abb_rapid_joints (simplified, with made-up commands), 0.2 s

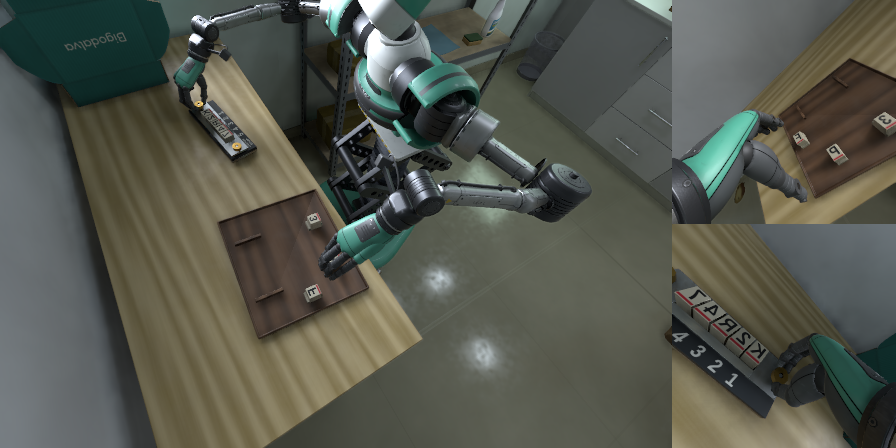R joints 56 66 -43 99 76 -58 -3, 580 -306 44, 0 1 -100, 89 45 1, 20, tips 16 29 125, 23 64 125, 7 63 125, -10 43 56, -22 42 51. L joints 107 118 -79 133 89 -67 17, 383 416 176, 0 -1 -100, -100 1 0, 96, tips 15 12 123, 21 -106 124, 4 -106 125, -13 -107 122, -28 -104 102. Torso joints 170. Base. Camera 572 639 786, -27 -42 -86, -91 40 9
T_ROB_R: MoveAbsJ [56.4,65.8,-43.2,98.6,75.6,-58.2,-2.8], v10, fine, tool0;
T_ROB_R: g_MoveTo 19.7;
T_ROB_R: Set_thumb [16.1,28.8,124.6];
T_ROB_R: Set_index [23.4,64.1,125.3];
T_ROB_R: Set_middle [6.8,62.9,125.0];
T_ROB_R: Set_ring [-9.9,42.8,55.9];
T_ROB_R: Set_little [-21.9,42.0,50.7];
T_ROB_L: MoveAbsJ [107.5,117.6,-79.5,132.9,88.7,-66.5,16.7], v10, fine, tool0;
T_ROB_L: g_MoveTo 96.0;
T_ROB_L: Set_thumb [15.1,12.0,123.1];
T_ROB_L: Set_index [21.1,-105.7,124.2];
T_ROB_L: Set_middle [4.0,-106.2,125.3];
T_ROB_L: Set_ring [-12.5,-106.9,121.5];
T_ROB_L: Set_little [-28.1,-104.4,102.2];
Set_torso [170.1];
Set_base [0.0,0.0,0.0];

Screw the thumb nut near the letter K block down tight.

T_ROB_R: MoveAbsJ [56.5,65.3,-42.5,96.6,80.7,-58.6,-11.9], v40, fine, tool0;
T_ROB_R: g_MoveTo 19.5;
T_ROB_R: Set_thumb [13.9,28.3,124.6];
T_ROB_R: Set_index [24.0,64.7,125.3];
T_ROB_R: Set_middle [6.8,64.5,125.0];
T_ROB_R: Set_ring [-10.2,42.1,56.2];
T_ROB_R: Set_little [-21.6,42.0,50.6];
T_ROB_L: MoveAbsJ [107.5,117.6,-79.5,132.9,88.7,-66.5,16.6], v10, fine, tool0;
Set_base [0.0,-0.1,0.0];
